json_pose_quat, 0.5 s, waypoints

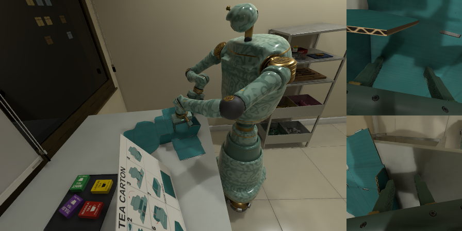R 347 -157 29, 45 -2 -90, -89 4 -45, 38. L 477 30 17, -1 -25 -97, 100 -4 0, 80. Base. Camera 673 800 631, -16 -82 -54, -95 27 -13
{"right": {"position": [0.347, -0.157, 0.029], "rotation": [0.159, -0.672, 0.704, -0.165], "gripper": 0.038}, "left": {"position": [0.477, 0.030, 0.017], "rotation": [0.088, 0.715, 0.687, -0.093], "gripper": 0.080}, "base": [0.000, 0.000, 0.000]}

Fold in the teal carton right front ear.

{"right": {"position": [0.382, -0.147, 0.046], "rotation": [0.163, -0.674, 0.702, -0.163]}, "left": {"position": [0.477, 0.031, 0.009], "rotation": [0.084, 0.715, 0.687, -0.095]}}
